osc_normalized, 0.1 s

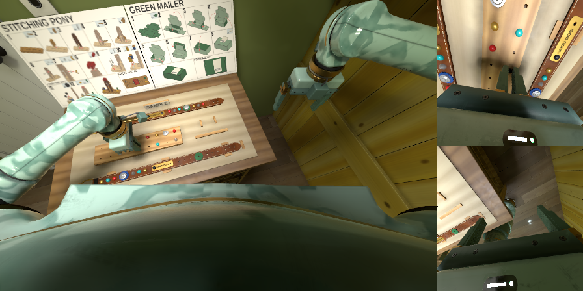R 409 -240 1028, -1 0 -100, 0 -100 0, 110. L 327 309 894, 0 1 -100, -96 -27 0, 9. Base. Camera 110 0 1398, 40 0 -92, 0 -100 0

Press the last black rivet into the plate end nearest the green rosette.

[0.000, 0.000, 0.000, 0.000, 0.000, 0.000, -1.00, -0.019, -0.052, 0.031, 0.000, 0.000, 0.000, 0.99, 0.000, 0.000, 0.000]
